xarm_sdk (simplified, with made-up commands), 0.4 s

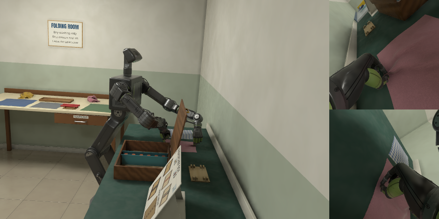R 340 26 12, 25 5 -97, -16 99 1, 0, tips 14 38 121, 18 47 120, 7 44 70, -10 40 62, -21 39 56. L 568 58 12, -1 -1 -100, -15 99 -1, 0, tips 16 -37 122, 17 -51 121, 7 -43 68, -10 -40 61, -21 -40 55. Base. Camera 758 -2047 777, -20 95 -23, 97 22 6
right.set_servo_cartesian([340.4, 25.6, 12.3, 179.2, 14.6, -171.2])
right.set_gripper_position(0)
right.move_thumb(14.0, 37.7, 121.1)
right.move_index(17.9, 47.5, 120.0)
right.move_middle(6.6, 43.7, 70.0)
right.move_ring(-9.8, 39.8, 62.3)
right.move_little(-20.9, 39.5, 56.0)
left.set_servo_cartesian([568.3, 57.8, 12.4, -179.5, -0.4, -171.5])
left.set_gripper_position(0)
left.move_thumb(16.1, -36.6, 121.6)
left.move_index(17.4, -51.1, 121.0)
left.move_middle(6.5, -43.3, 68.5)
left.move_ring(-9.8, -40.3, 61.2)
left.move_little(-20.9, -39.9, 55.1)
base.move(0.0, 0.0, 0.0)

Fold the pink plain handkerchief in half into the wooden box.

right.set_servo_cartesian([341.7, 25.5, 12.4, 179.2, 14.5, -171.2])
right.move_thumb(17.3, 52.9, 116.4)
right.move_index(19.7, 37.4, 116.5)
right.move_middle(6.6, 43.8, 65.1)
right.move_ring(-9.7, 40.2, 57.6)
right.move_little(-20.8, 39.5, 53.4)
left.set_servo_cartesian([569.0, 58.0, 11.6, -179.6, -0.4, -171.5])
left.move_thumb(17.0, -51.3, 116.8)
left.move_index(19.2, -39.8, 117.5)
left.move_middle(6.5, -43.3, 64.6)
left.move_ring(-9.8, -40.8, 57.8)
left.move_little(-21.2, -40.7, 51.8)
base.move(-0.1, -0.1, 0.0)
